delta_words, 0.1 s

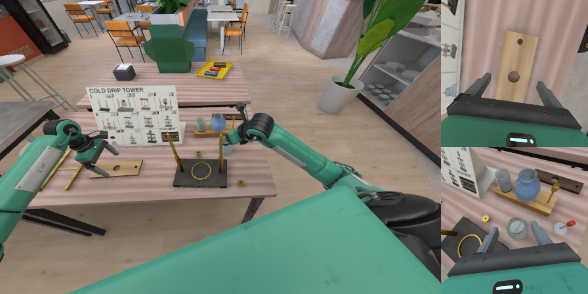R 39 476 462, -43 74 52, 78 0 63, 72. L -487 548 364, 21 98 1, 8 0 -100, 103. Base. Camera 1362, 0 77 64, 100 0 0

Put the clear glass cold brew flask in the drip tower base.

R left 3 down 9 away 6 L right 0
